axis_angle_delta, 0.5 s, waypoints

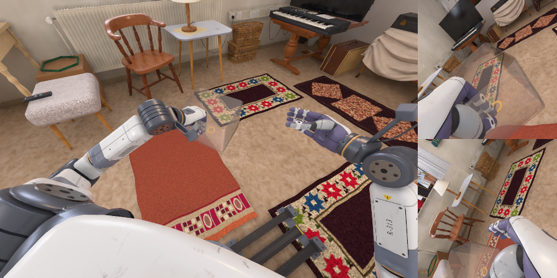R 523 -68 849, 10 99 -9, 94 -12 -31, 96, tips 15 -12 123, 21 106 124, 4 106 125, -13 107 122, -28 104 102. L 482 207 724, 25 -8 -97, -93 27 -26, 0, tips 16 -38 124, 22 -51 126, 3 -49 125, -12 -47 122, -27 -48 109. Head 22 50. Camera 121 29 1152, 59 24 -77, 38 -93 0

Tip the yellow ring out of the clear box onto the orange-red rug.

right position: 0.0 0.0 -4.9; rotation: -0.09 -0.02 -1.00 0.1
left position: 0.0 0.1 -4.9; rotation: -0.03 -1.00 0.01 0.3; thumb: -0.2 -3.0 -1.5; index: -0.3 1.9 -0.9; middle: 0.1 0.7 -0.4; ring: 0.1 0.5 -0.2; little: 0.1 0.0 0.0
